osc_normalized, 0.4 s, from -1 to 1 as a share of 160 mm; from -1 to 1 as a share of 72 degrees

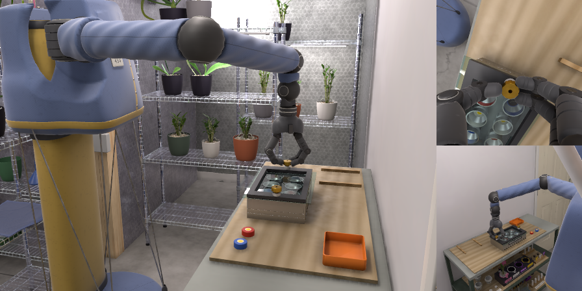R 800 -96 108, 0 0 -100, 96 28 0, 20, tips 0 -23 159, 15 19 161, -15 21 161. Base. Camera 871 -1510 551, -21 94 -26, 98 22 -1

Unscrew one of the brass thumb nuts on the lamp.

[0.000, -0.002, -0.001, 0.001, 0.001, 0.069, 0.76, 0.000, 0.030, -0.011, 0.000, -0.023, -0.009, 0.000, -0.028, -0.007, 0.000, 0.000, 0.000]
